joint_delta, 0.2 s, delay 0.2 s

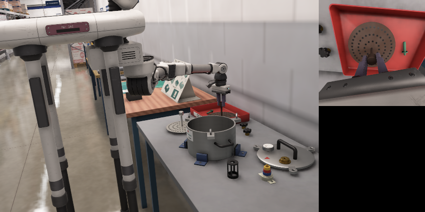R joints -60 88 98 54 87 82 -13, 804 365 101, 0 1 -100, -33 94 0, 25. Torso joints 686. Base. Camera -26 -1242 660, 25 92 -29, 95 -29 -9

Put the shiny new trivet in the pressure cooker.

R500499502501502499498519 B500500500
